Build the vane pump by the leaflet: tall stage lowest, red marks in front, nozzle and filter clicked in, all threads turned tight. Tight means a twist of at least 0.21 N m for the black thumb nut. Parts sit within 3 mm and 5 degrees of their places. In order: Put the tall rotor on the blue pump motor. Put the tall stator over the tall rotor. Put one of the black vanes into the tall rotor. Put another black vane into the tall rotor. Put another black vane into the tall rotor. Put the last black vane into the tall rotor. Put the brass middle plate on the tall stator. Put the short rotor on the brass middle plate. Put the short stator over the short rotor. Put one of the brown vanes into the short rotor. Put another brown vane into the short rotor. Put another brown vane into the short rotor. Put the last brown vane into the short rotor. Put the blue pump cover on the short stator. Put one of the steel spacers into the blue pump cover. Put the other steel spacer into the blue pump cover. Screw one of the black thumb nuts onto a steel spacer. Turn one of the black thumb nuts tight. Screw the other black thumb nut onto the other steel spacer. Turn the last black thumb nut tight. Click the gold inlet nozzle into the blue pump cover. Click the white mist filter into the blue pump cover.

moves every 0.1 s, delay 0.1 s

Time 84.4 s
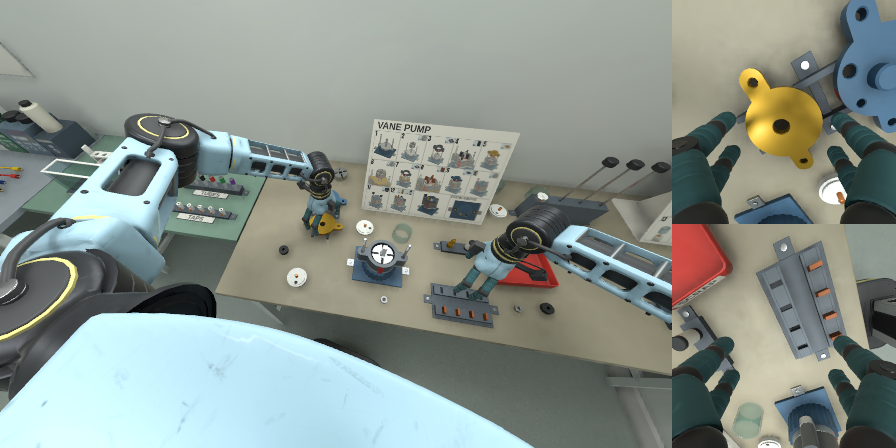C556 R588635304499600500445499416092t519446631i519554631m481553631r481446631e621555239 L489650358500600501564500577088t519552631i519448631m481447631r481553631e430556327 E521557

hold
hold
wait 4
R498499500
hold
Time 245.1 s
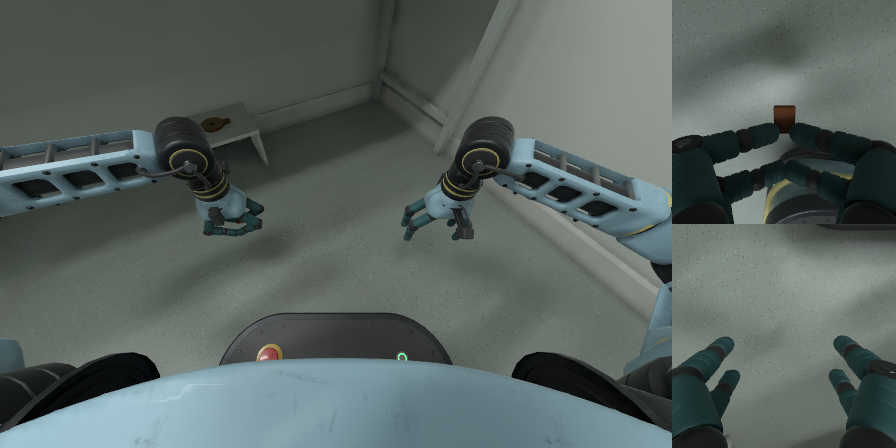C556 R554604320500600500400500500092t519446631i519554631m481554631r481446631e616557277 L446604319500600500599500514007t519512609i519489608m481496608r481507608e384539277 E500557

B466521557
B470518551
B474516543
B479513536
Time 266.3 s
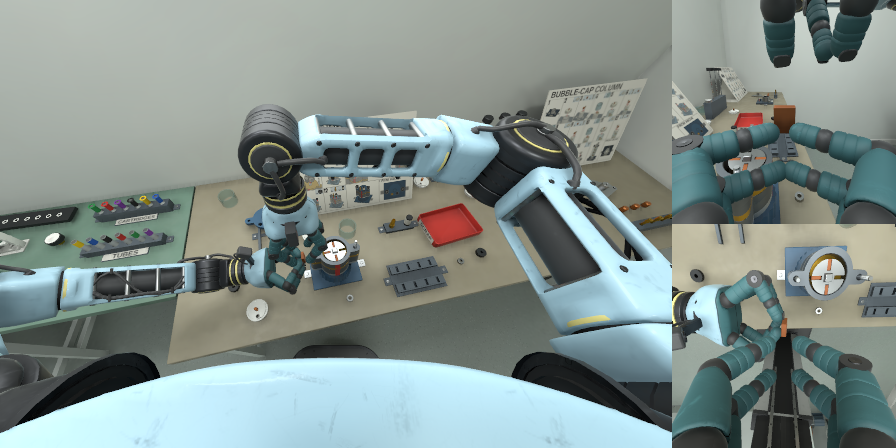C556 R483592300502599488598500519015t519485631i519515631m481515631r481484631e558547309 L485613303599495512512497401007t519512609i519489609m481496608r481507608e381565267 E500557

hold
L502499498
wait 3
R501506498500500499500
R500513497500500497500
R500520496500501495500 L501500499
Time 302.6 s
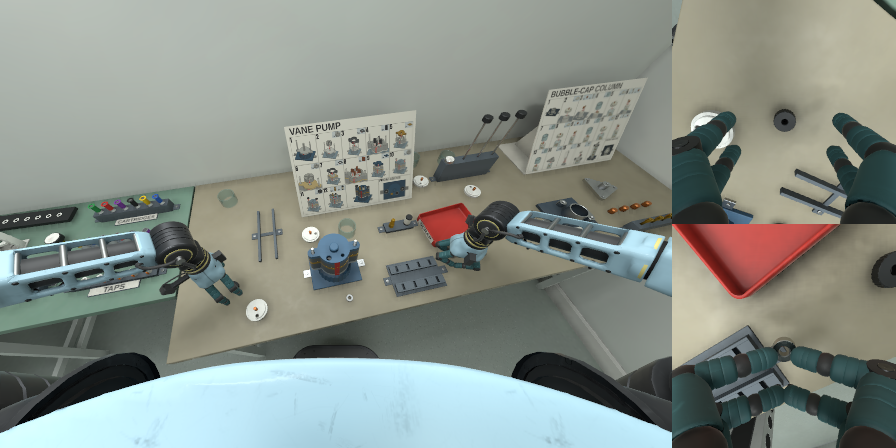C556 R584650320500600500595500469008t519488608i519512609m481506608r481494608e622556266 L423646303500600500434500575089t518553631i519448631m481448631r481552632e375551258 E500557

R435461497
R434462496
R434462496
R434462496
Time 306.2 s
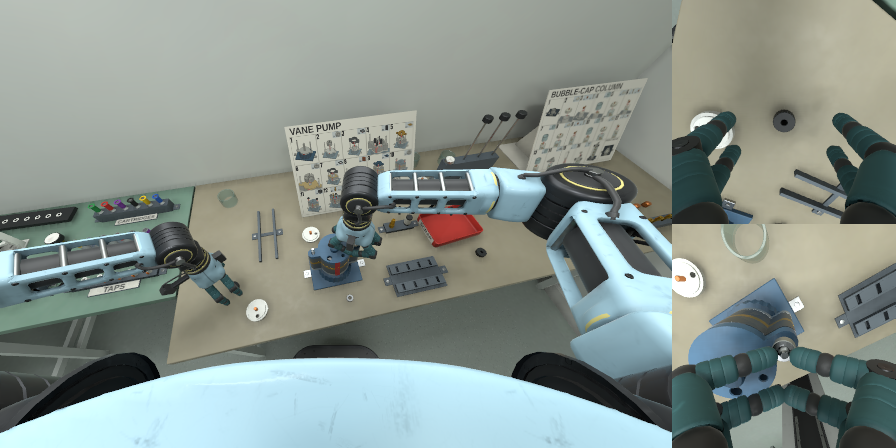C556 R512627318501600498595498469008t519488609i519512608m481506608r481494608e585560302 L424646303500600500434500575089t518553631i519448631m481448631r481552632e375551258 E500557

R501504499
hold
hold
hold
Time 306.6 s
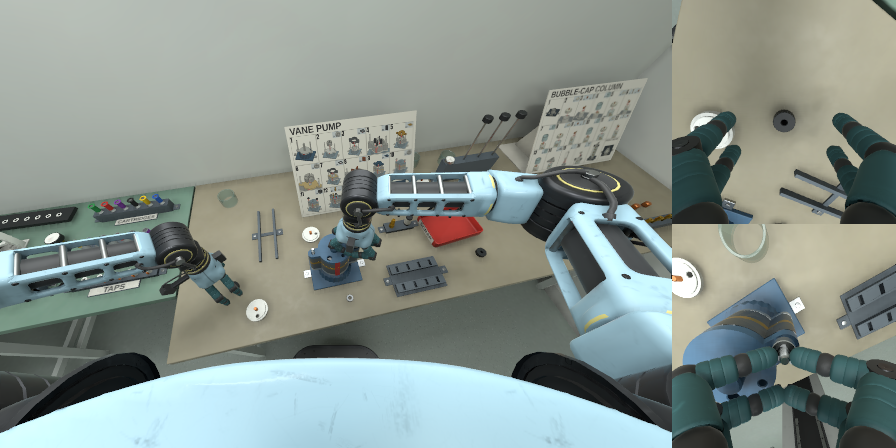C556 R512628318501600498595498469008t519488609i519512608m481506608r481494608e585561302 L424646303500600500434500575089t518553631i519448631m481448631r481552632e375551258 E500557

Rt500502499i500498499m500498499r500501499
Rt500500501i500499500m500501500r500501500
Rt500497500i500502500m500502500r500498500
Rt500495500i500504500m500504500r500496500
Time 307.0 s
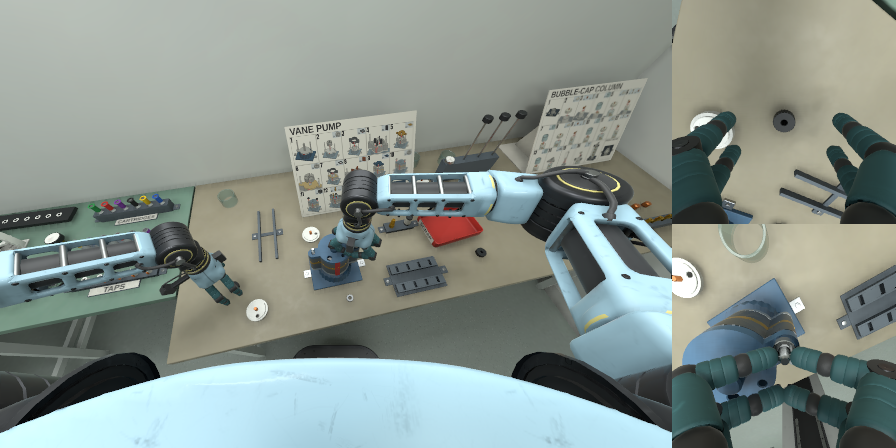C556 R512628318501600498595498469008t519488609i519513609m481506608r481493608e585561302 L424646303500600500434500575089t518553631i519448631m481448631r481552632e375551258 E500557

Rt500490500i500509500m500511500r500488500
Rt500494500m500511501r500488501
Ri500504500
Rm500505501
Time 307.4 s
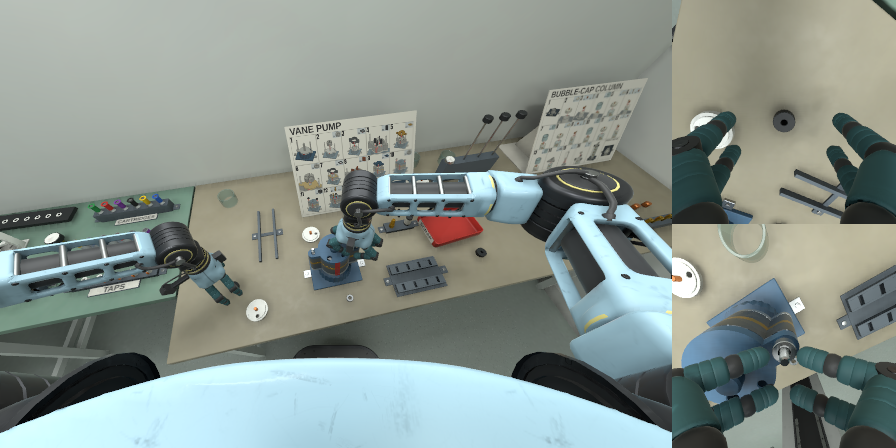C556 R512629318501600498595498469023t519480609i519519609m481515608r481485608e585561302 L424646303500600500434500575089t518553631i519448631m481448631r481552632e375551258 E500557

hold
hold
R501491499m500501500
R501484497
R500479486
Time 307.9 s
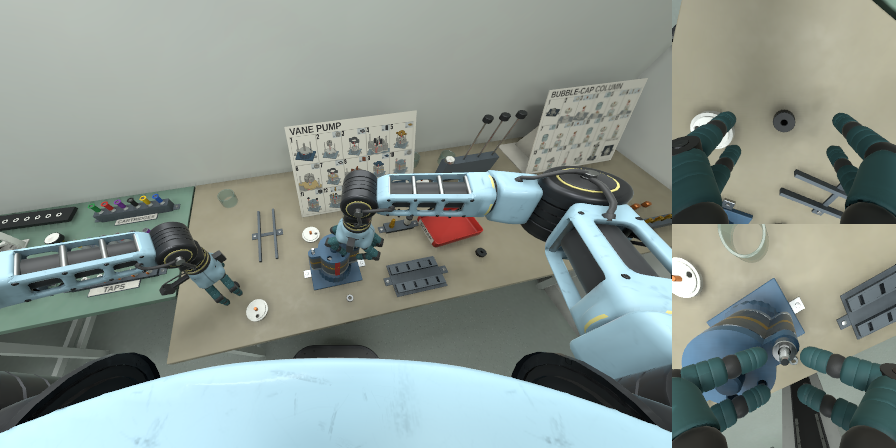C556 R512628318501600498595498469024t519480609i519520609m481519609r481480609e585561302 L424646303500600500434500575089t518553631i519448631m481448631r481552632e375551258 E500557

R498482472e502491501
R496493455501500500500
R495506444
R495523441
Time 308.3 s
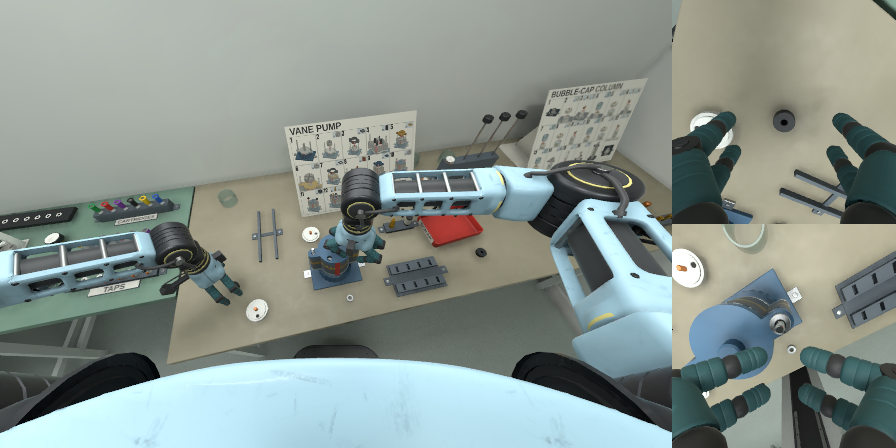C556 R511623312501600499595499469024t519480609i519520609m481520609r481480609e586558302 L424646303500600500434500575089t518553631i519448631m481448631r481552632e375551258 E500557

R496536445500500501500
R497550458
R498559471
R499564484500500501500
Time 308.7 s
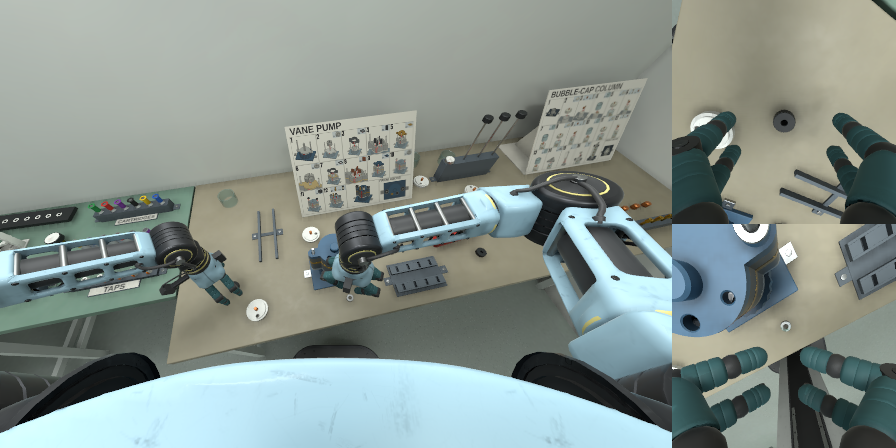C556 R509632296501600500595499469024t519480609i519520609m481520609r481480609e584564302 L424646303500600500434500575089t518553631i519448631m481448631r481552632e375551258 E500557

R500563492
R501554496501500501500
R501543498
R501527499
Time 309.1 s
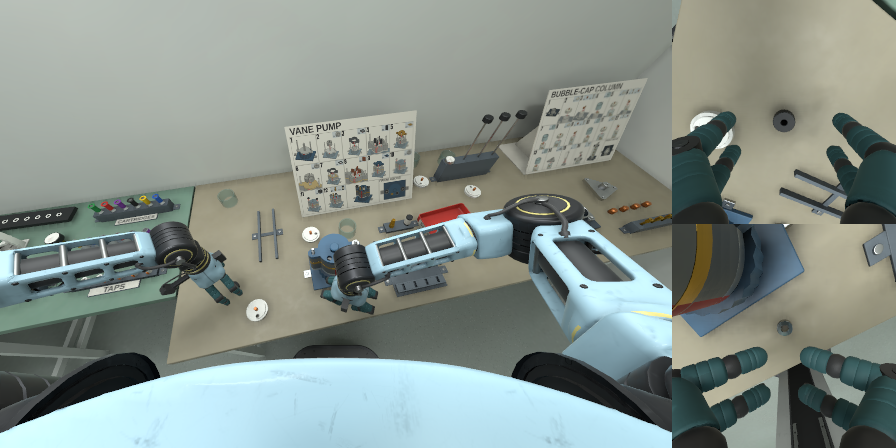C556 R509651292501600499595499469024t519480609i519520609m481520609r481480609e581573299 L424646303500600500434500575089t518553631i519448631m481448631r481552632e375551258 E500557

hold
R501505499
hold
hold
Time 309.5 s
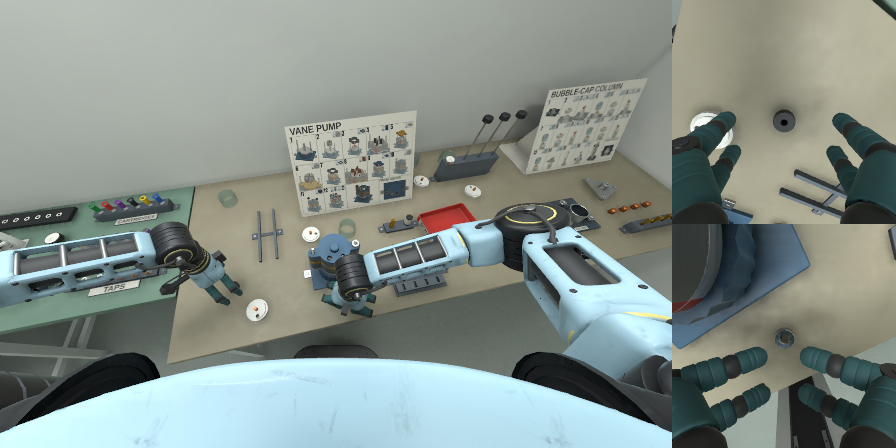C556 R509658292500600500595500469024t519480609i519520609m481520609r481480609e580576298 L424646303500600500434500575089t518553631i519448631m481448631r481552632e375551258 E500557

hold
R501505500
R501511500
R501516500
R501517499500500501500
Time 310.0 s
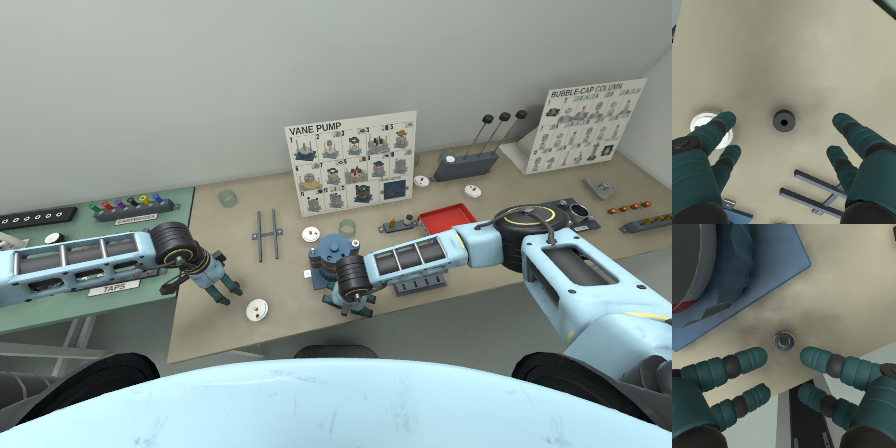C556 R509659292500600500595500469024t519480609i519520609m481520609r481480609e580577298 L424646303500600500434500575089t518553631i519448631m481448631r481552632e375551258 E500557

R501513499
R501508499
hold
hold
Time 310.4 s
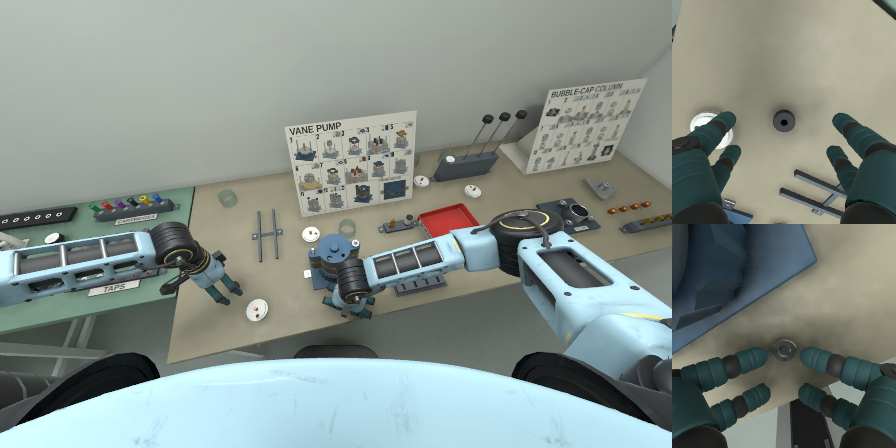C556 R509663292500600500595500469024t519480609i519520609m481520609r481480609e580579297 L424646303500600500434500575089t518553631i519448631m481448631r481552632e375551258 E500557

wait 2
Rt500505500i500495500m500495500r500505500
hold
Rt500505500m500495500r500505500
Rt500505500i500495500m500495500r500505500
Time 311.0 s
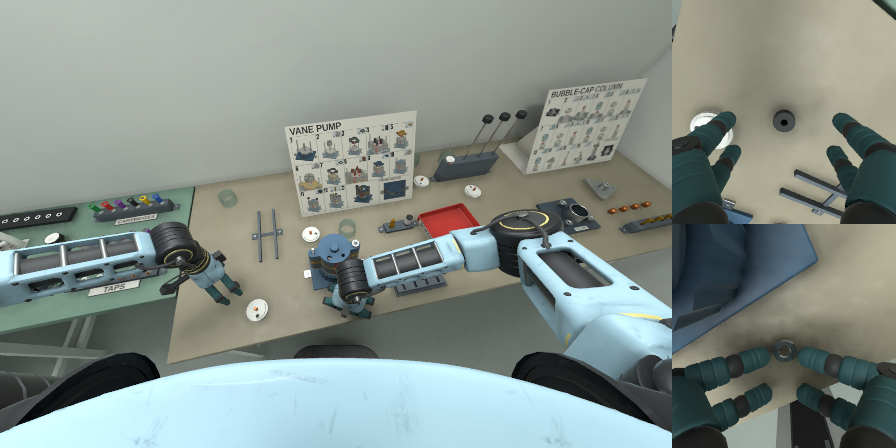C556 R509664292499600500595501469018t519483609i519517609m481517609r481483609e580579297 L424646303500600500434500575089t518553631i519448631m481448631r481552632e375551258 E500557

Rt500505500i500495500m500495500r500505500
Rt500505500i500495500m500495500r500505500
Rt500499500i500501500m500495500r500505500
Rt500499500i500501500m500495500r500505500
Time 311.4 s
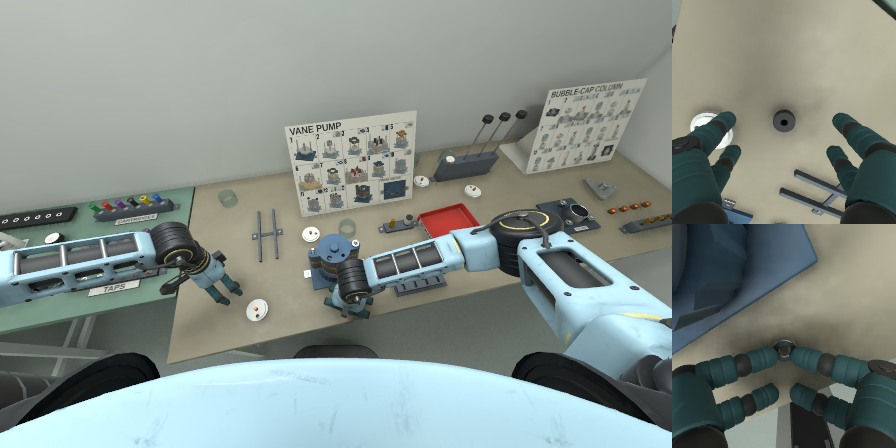C556 R509663292499600500595501469009t519488609i519513609m481512609r481489609e580579297 L424646303500600500434500575089t518553631i519448631m481448631r481552632e375551258 E500557

Rm500495500r500505500
Rm500495500r500505500
Rt500502499i500497499m500499499r500501499
Rt500504498i500495497m500497497r500503497
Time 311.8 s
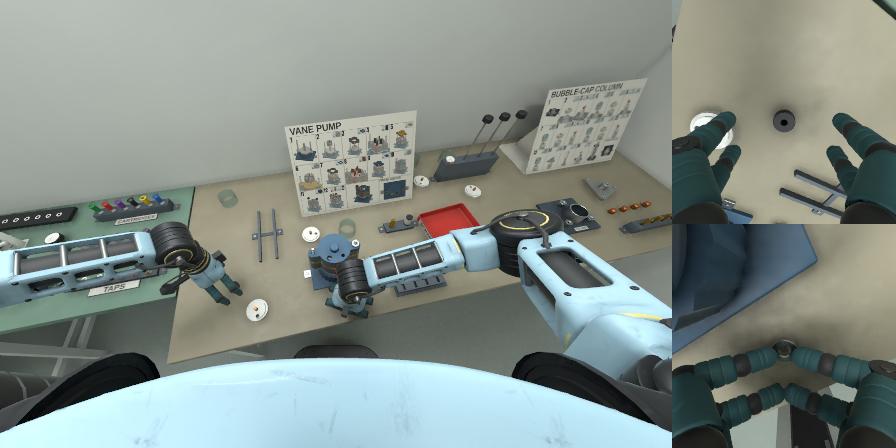C556 R509663292499600500595501469011t519487609i519514609m481507609r481493609e580579297 L424646303500600500434500575089t518553631i519448631m481448631r481552632e375551258 E500557

R501499499i500494497
R501498499m500496497r500504497
R501492500
R501483500
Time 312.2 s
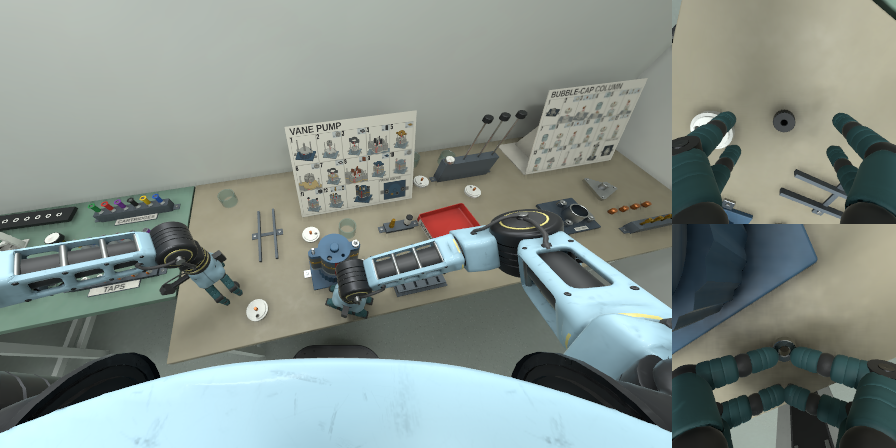C556 R509663292499600500595501469008t519488609i519513609m481506608r481494608e580579297 L424646303500600500434500575089t518553631i519448631m481448631r481552632e375551258 E500557

R501468499
R500452499e507477509
R500439499
R500429500
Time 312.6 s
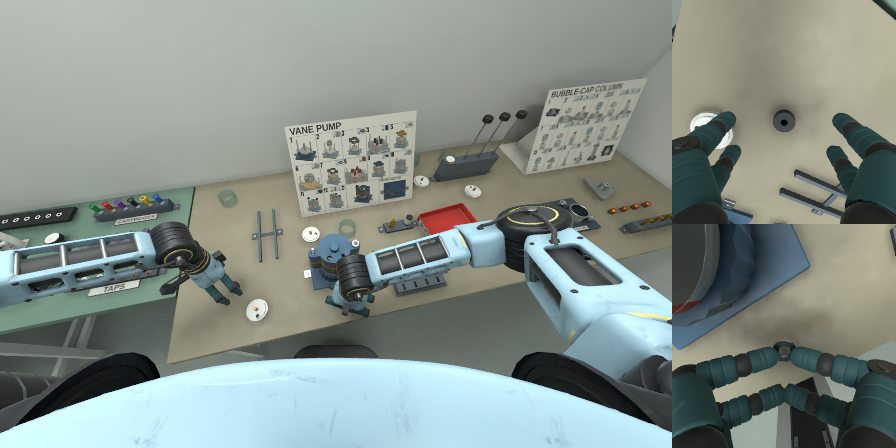C556 R509656292499600500595501469008t519488609i519513609m481506608r481494608e581575298 L424646303500600500434500575089t518553631i519448631m481448631r481552632e375551258 E500557

R497426502
R491426507
R479436516
R465451527
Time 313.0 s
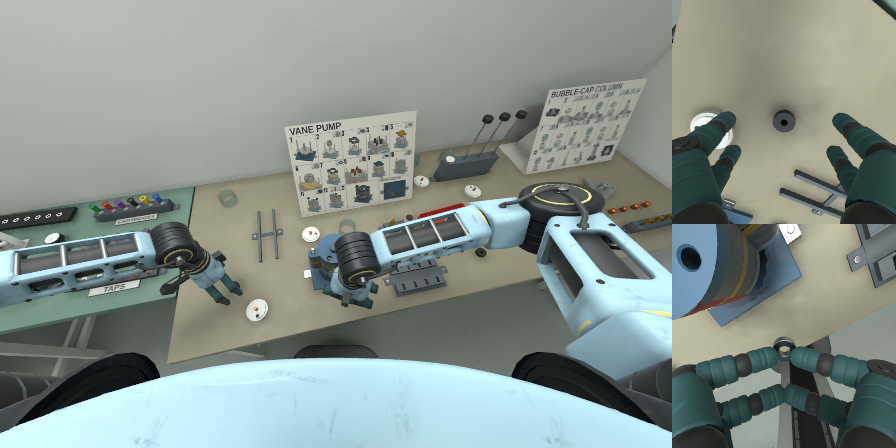C556 R508634293499600501595501469008t519488609i519513609m481506608r481494608e583566301 L424646303500600500434500575089t518553631i519448631m481448631r481552632e375551258 E500557

R453468536
R446481541
R449490539
R457495532
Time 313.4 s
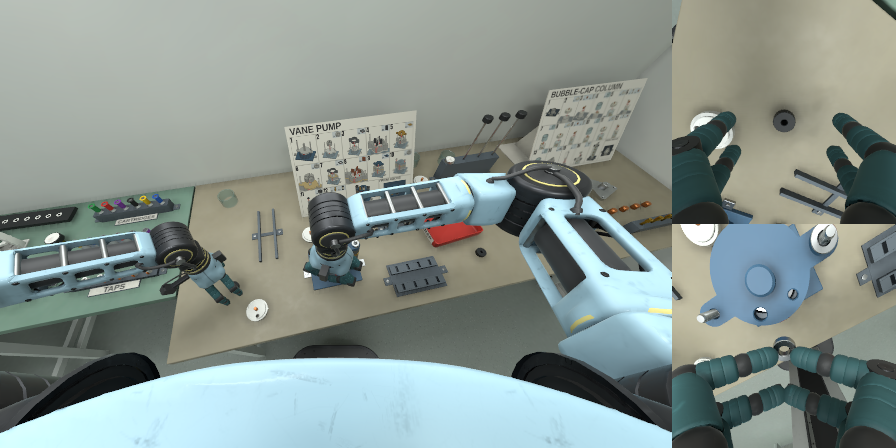C556 R496622302500600500595500469008t519488609i519513609m481506608r481494608e572561306 L424646303500600500434500575089t518553631i519448631m481448631r481552632e375551258 E500557

R470497523
R483499513
hold
hold
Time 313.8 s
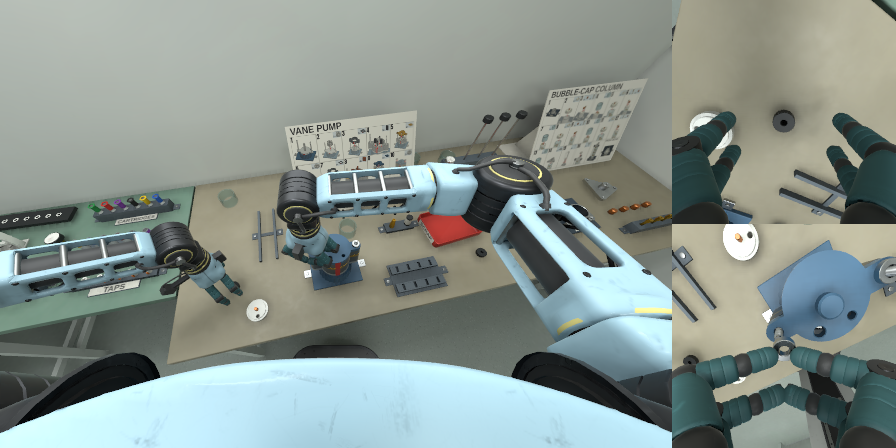C556 R485621311500600499595500469008t519488609i519513609m481506608r481494608e562560307 L424646303500600500434500575089t518553631i519448631m481448631r481552632e376551258 E500557

hold
hold
R500502499
R501504499500500499500
R501506499
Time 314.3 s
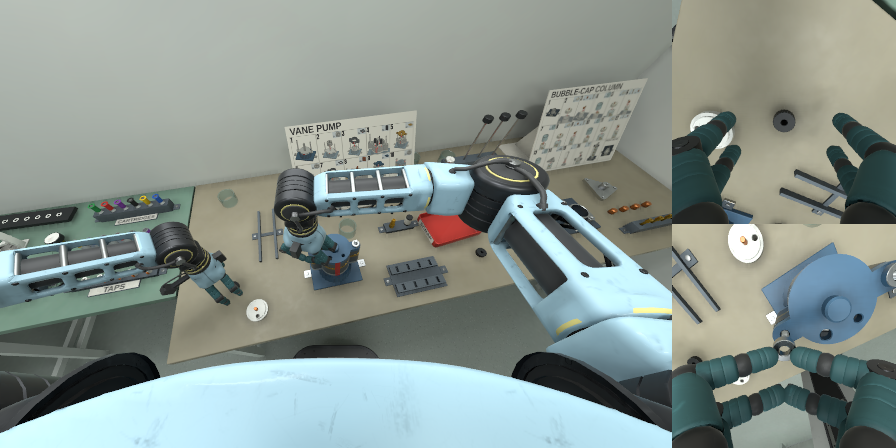C556 R484621312499600500595501469008t519488609i519513609m481506608r481494608e561560307 L424646303500600500434500575089t518553631i519448631m481448631r481552632e376551258 E500557

R501507500
R501508500
R501509499
R501509499
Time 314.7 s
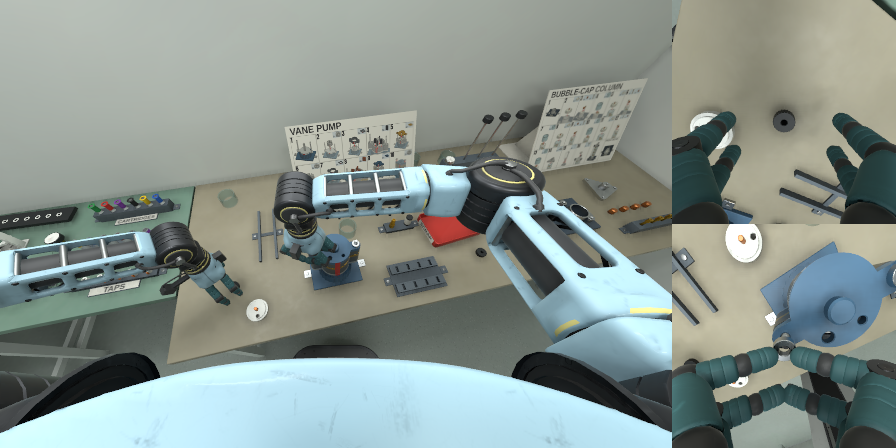C556 R484623312500600500595500469008t519488609i519513609m481506608r481494608e560561307 L424646303500600500434500575089t518553631i519448631m481448631r481552632e376551258 E500557

R501510499
R501509499
R501509499
R501508499
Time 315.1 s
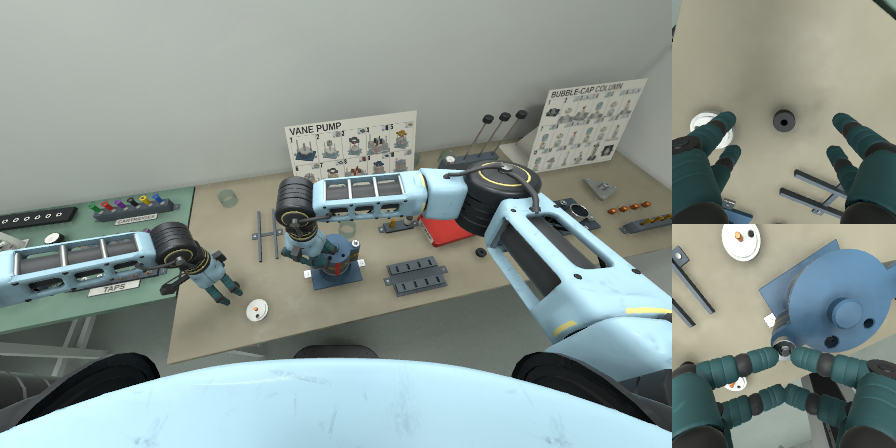C556 R484626312500600500595499469008t519488609i519513609m481506608r481494608e560562306 L424646303500600500434500575089t518553631i519448631m481448631r481552632e375551258 E500557

R501506499
hold
hold
hold
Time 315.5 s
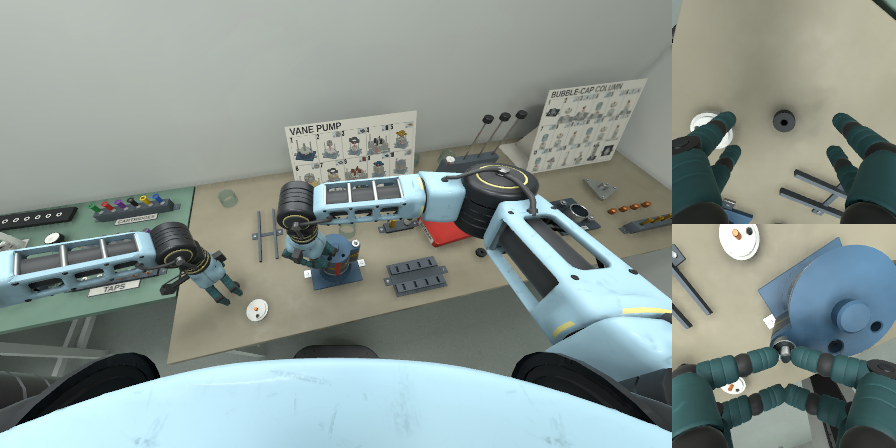C556 R484628312500600500595500469008t519488609i519513609m481506608r481494608e560563306 L424646303500600500434500575089t518553631i519448631m481448631r481552632e375551258 E500557

hold
Rt500502499i500497498m500498499r500502499
Rt500501500i500501500m500500501r500500501
Rt500498500i500502500m500502500r500498500
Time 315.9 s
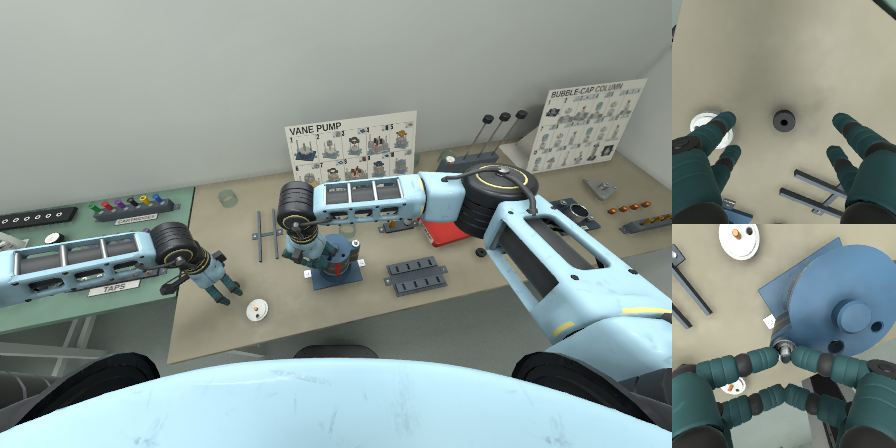C556 R484628312500600500595500469008t519488609i519513609m481506608r481494608e560563306 L424646303500600500434500575089t518553631i519448631m481448631r481552632e376551258 E500557

Rt500495500i500505500m500504500r500496500
R501500499t500491500i500509500m500512499r500488499
Rt500493500i500506500m500512500r500488500
Ri500503500
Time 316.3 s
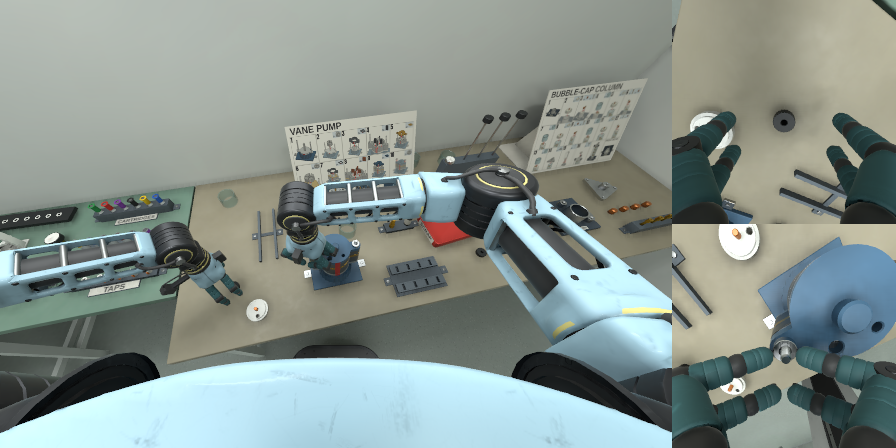C556 R484628312500600500595500469020t519483609i519518609m481513609r481488609e560563306 L424646303500600500434500575089t518553631i519448631m481448631r481552632e376551258 E500557

hold
hold
hold
R501492499
R501484499
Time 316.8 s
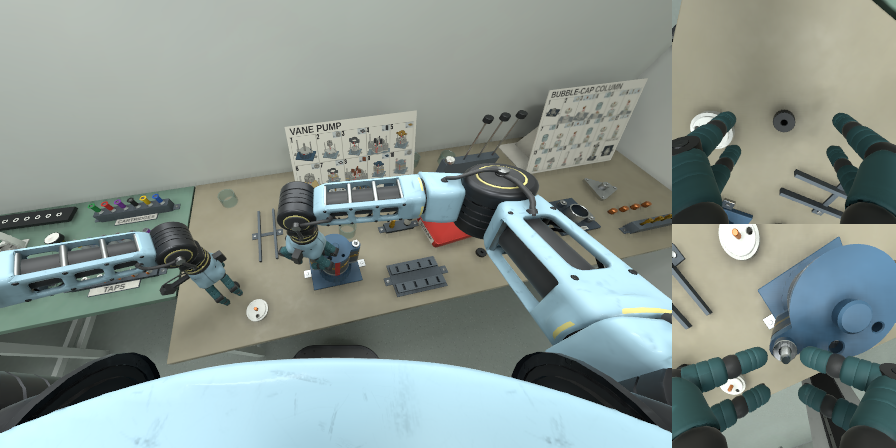C556 R484628312500600500595500469024t519480609i519520609m481520609r481480609e560563306 L424646303500600500434500575089t518553631i519448631m481448631r481552632e376551258 E500557

R501479499
R501479499
R501485499
R501491499
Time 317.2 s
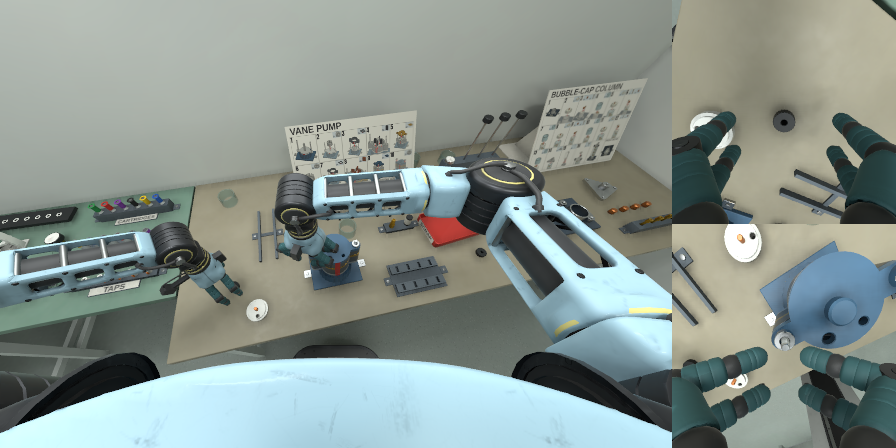C556 R484623312500600500595500469024t519480609i519520609m481520609r481480609e560561307 L424646303500600500434500575089t518553631i519448631m481448631r481552632e376551258 E500557

hold
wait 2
Rt500500501r500499501
Rt500495507i500505507m500505507r500494507
Rt500481518i500519518m500519518r500480518
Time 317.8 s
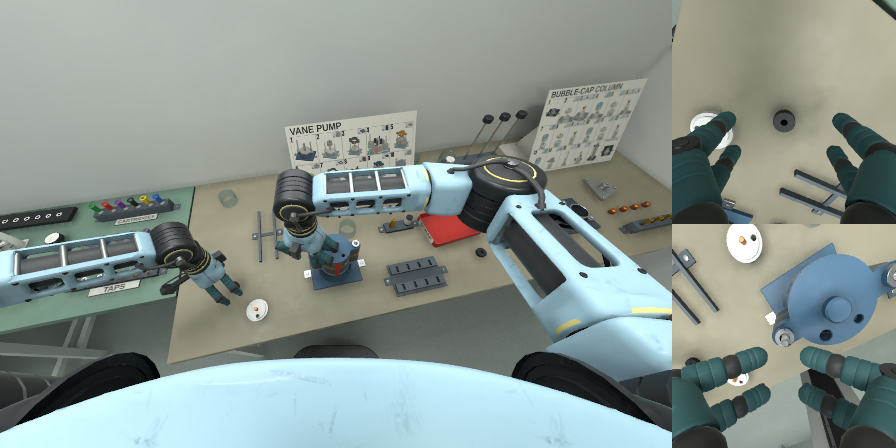C556 R484622312500600500595500469024t519480609i519520609m481520609r481480609e560560307 L424646303500600500434500575089t518553631i519448631m481448631r481552632e376551258 E500557

Rt500466521i500536522m500536522r500464522
Rt500461515i500537517m500537517r500463517
Rt500474506i500531507m500531507r500469507
Rt500485500
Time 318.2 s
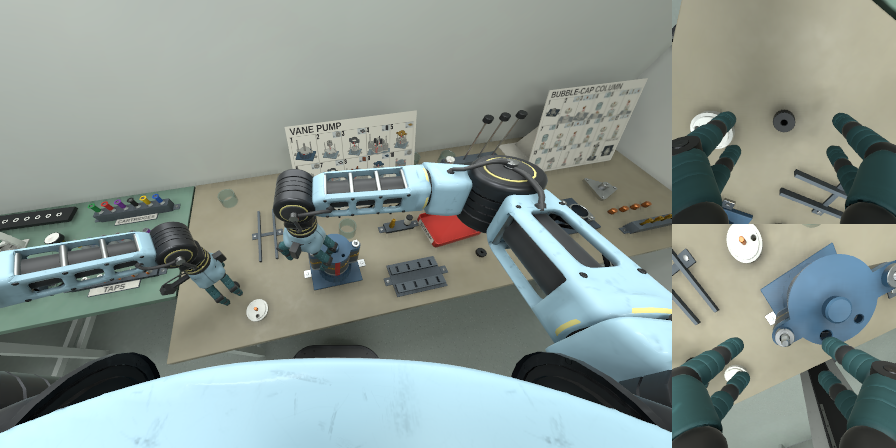C556 R484622312500600500595500469084t519449631i519549631m481549631r481451631e560560307 L424646303500600500434500575089t518553631i519448631m481448631r481552632e376551258 E500557

Ri500508499m500508499r500492499
hold
R501498499t500505500i500495500m500495500r500506500
R503490499t500512500i500489500m500489500r500512500
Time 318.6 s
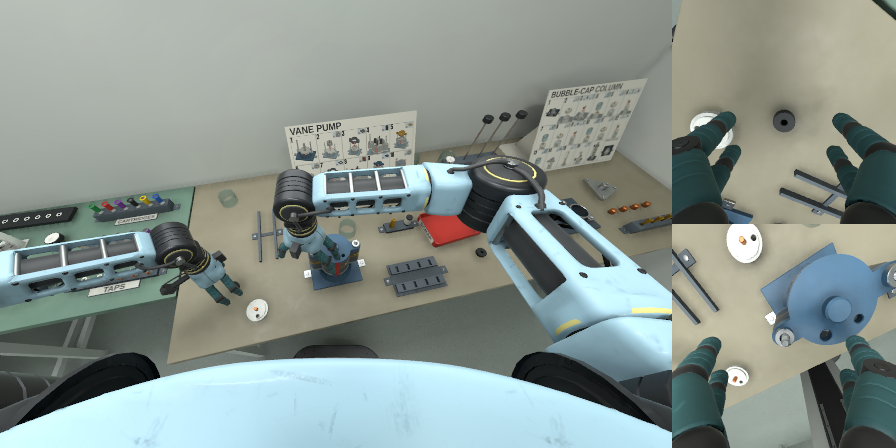C556 R484622312500600500595500469112t518434631i519565631m481566631r481434631e560560307 L424646303500600500434500575089t518553631i519448631m481448631r481552632e376551258 E500557

R508480500t500512500i500489500m500489500
R523472502t500511499i500490499m500490499r500510499
R539469504499500500500t500511499i500490499m500490499r500510499
R557476506498500500500t500512500i500489500m500489500r500510500
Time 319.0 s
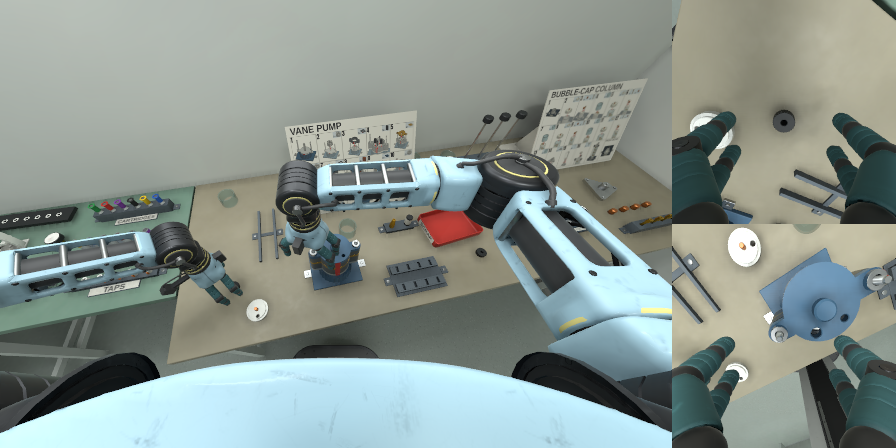C556 R487616312500600500595500469089t518448631i519553631m481553631r481447631e563558307 L424646303501600500434500575089t518553631i519448631m481448631r481552632e376551258 E500557

R568484508498500501500t500513500i500488500m500488500r500511500
R575492508t500513500i500488500m500488500r500512500
R578497508498500500500t500512500i500489500m500488500r500511500
R578499508497500500500t500507500i500488500m500488500r500511500
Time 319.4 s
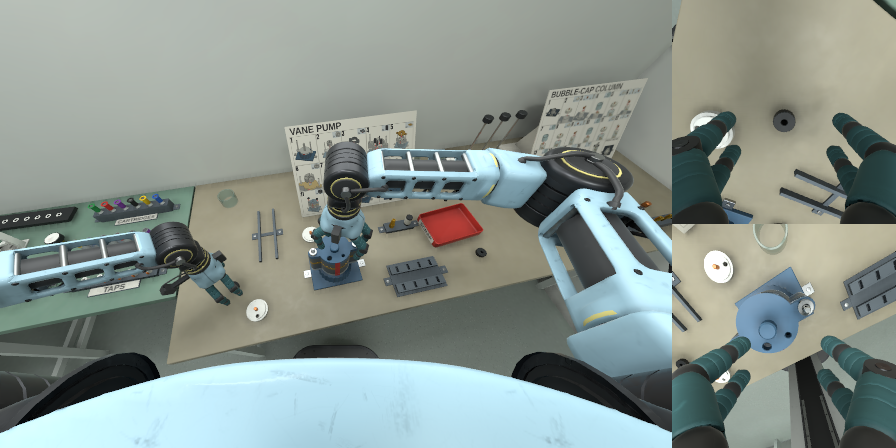C556 R506611315499600499595501469061t519464631i519540631m481540631r481459631e580555305 L424646303501600500434500575089t518553631i519448631m481448631r481552632e375551258 E500557

R578500508t500505500i500489500m500489500r500511500
R579501508497500500500t500504500i500495500m500495500r500505500
R579502508i500496500m500496500r500505500
R579506508497499500500t500509498i500486497m500486497r500513497
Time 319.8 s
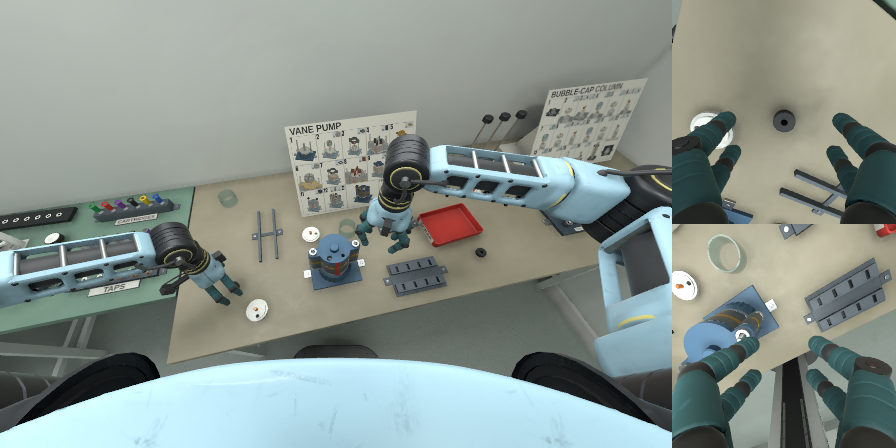C556 R529611317498600496595500469044t519471631i519530631m481530631r481469631e600554295 L424646303501600500434500575089t518553631i519448631m481448631r481552632e375551258 E500557

R578511508t500501500i500498499m500498499r500502499
R576518508497500500500m500501500r500501500
R573525507498500500500i500505501m500505501r500496501
R571531507498500500500
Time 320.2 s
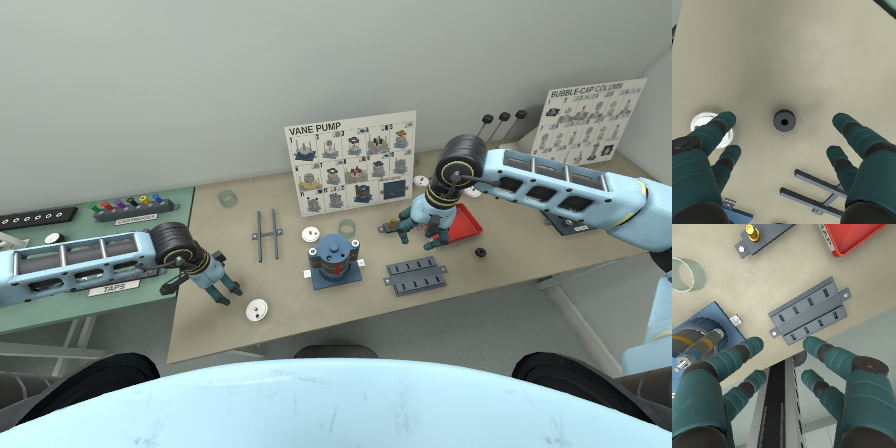C556 R552615320497600493595500469037t519473631i519526630m481526630r481474631e614553280 L424646303500600500434500575089t518553631i519448631m481448631r481552632e375551258 E500557

R569535507498500500500
R568538507498500500500
R567539507498500500500
R567540507498500500500e507502484
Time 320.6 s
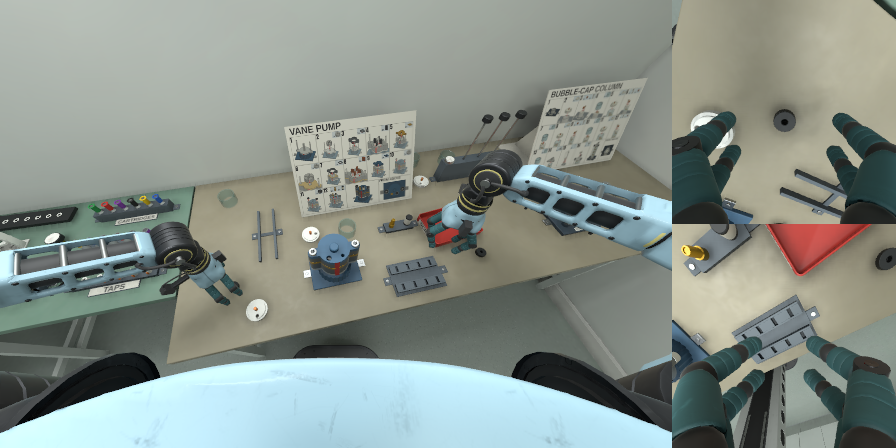C556 R573625323496599490595500469040t519472631i519528631m481528631r481472631e621554270 L423646303500600500434500575089t518553631i519448631m481448631r481552632e375551258 E500557

R567539507e504500491
R567539507499500500500e502503494
R566539507499500500500
R565539506
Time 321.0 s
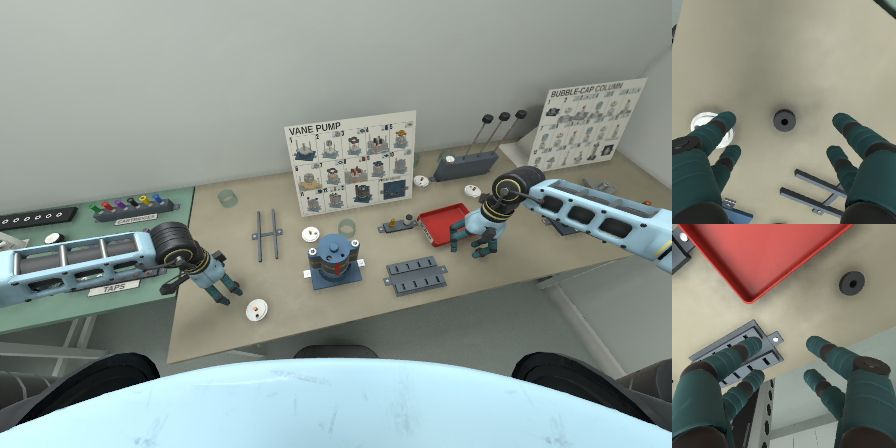C556 R593637325496599488595501469040t519472631i519528631m481528631r481472631e622554266 L423646303500600500434500575089t518553631i519448631m481448631r481552632e375551258 E500557

R562537506499500500500
R553531506
R541524504
R526515502
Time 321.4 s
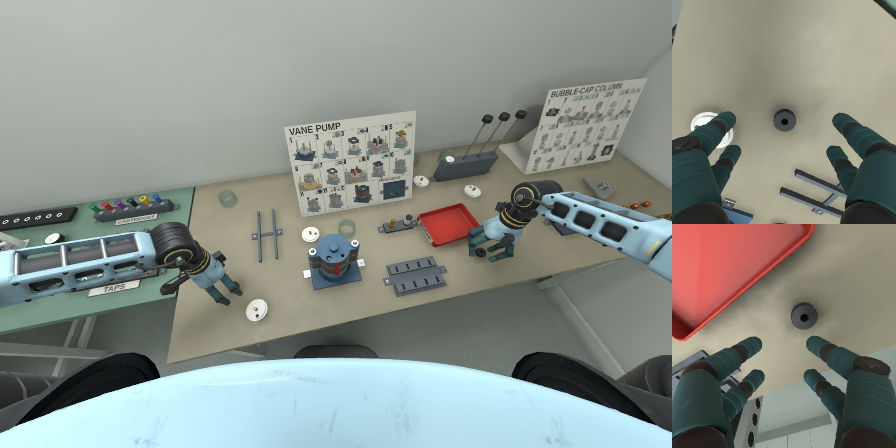C556 R611648327495599486595501469040t519472631i519528631m481528631r481472631e621558267 L423646303500600500434500575089t518553631i519448631m481448631r481552632e375551258 E500557

hold
hold
hold
hold
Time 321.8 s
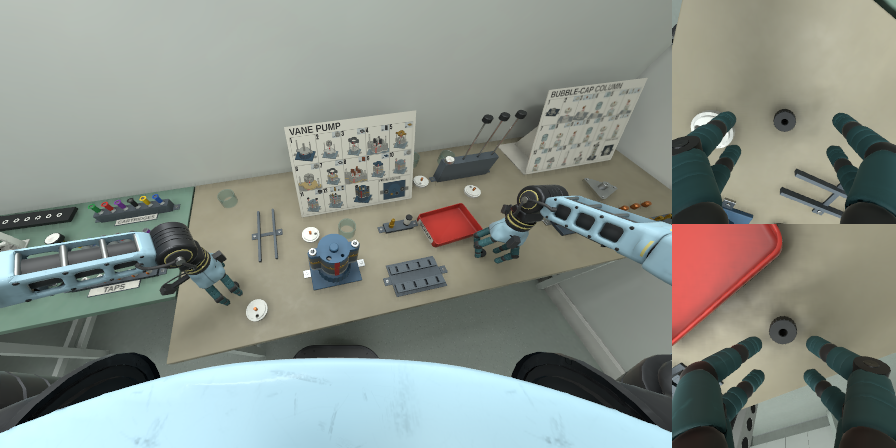C556 R616651328495599487595500469040t519472631i519528631m481528631r481472631e620559268 L423646303500600500434500575089t518553631i519448631m481448631r481552632e375551258 E500557

hold
hold
hold
R498499500
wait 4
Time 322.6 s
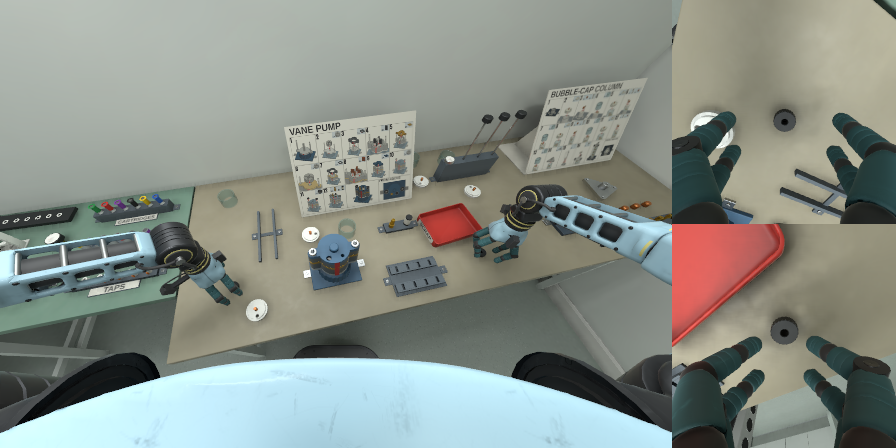C556 R616651328495599487595500469040t519472631i519528631m481528631r481472631e620559268 L423646303500600500434500575089t518553631i519448631m481448631r481552632e375551258 E500557

R499506498
R499513498
R499519498
R499520499
R500515499
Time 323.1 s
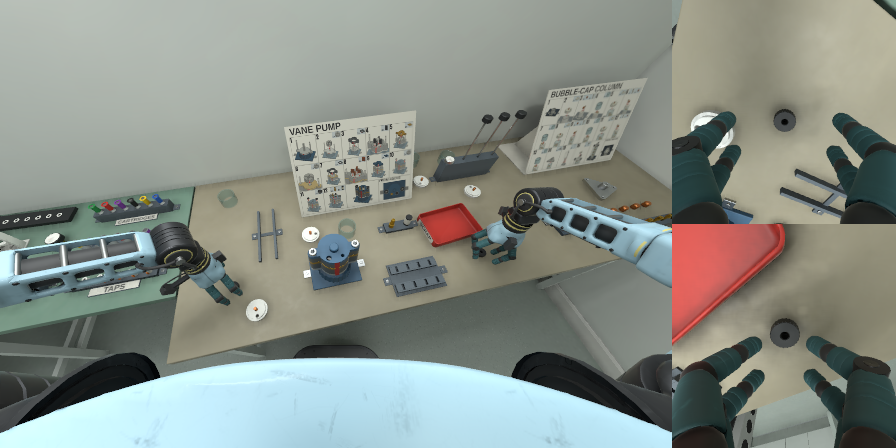C556 R616654328495599487595500469040t519472631i519528631m481528631r481472631e620561269 L423646303500600500434500575089t518553631i519448631m481448631r481552632e375551258 E500557

R500509499
hold
hold
hold
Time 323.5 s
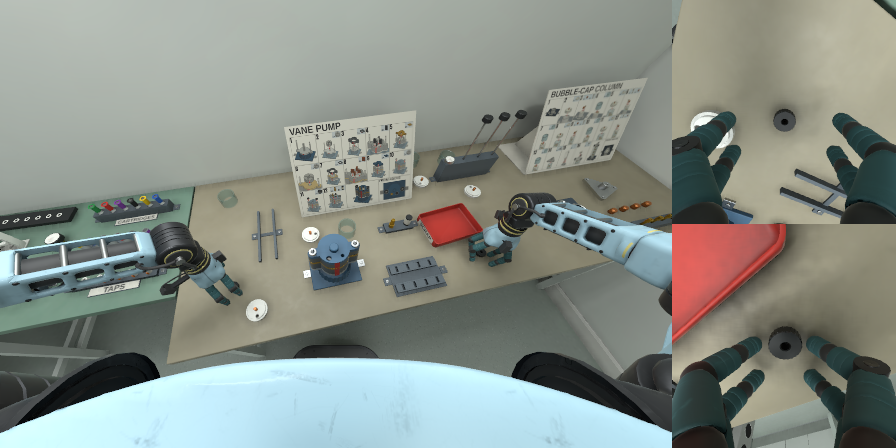C556 R616658328495599487595500469040t519472631i519528631m481528631r481472631e618562270 L423646303500600500434500575089t518553631i519448631m481448631r481552632e375551258 E500557

hold
Rt500511500i500488500m500488500r500512500
hold
Rt500511500i500488500m500489500r500512500
Rt500502499i500495498m500496498r500504498
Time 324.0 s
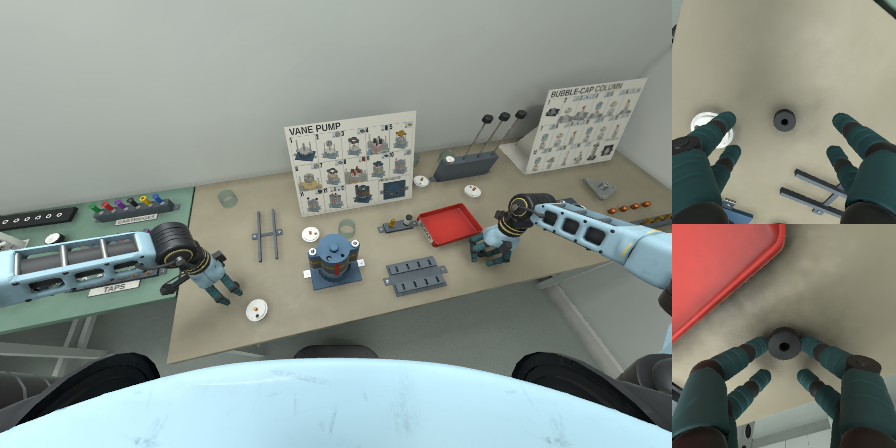C556 R616658328495599487595500469026t519480631i519522632m481519631r481481631e618563270 L423646303500600500434500575089t518553631i519448631m481448631r481552632e375551258 E500557

Rt500507496i500486494m500490495r500510495
Rt500513494i500477490m500482491r500517491
R497495499500498499500t500515494i500477490m500482492r500517492
R493486499500495499500t500516494i500476490m500486494r500514494
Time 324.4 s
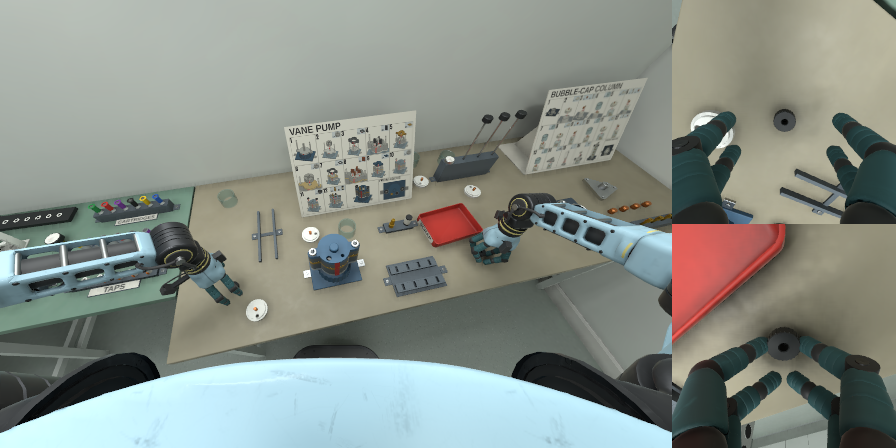C556 R616658328495599487595500469024t519480630i519520631m481507626r481493626e618563270 L423646303500600500434500575089t518553631i519448631m481448631r481552632e375551258 E500557

R482476499500487500500m500491496r500509496
R467468499500477500500
R453464498500466500500
R444463498500459500500
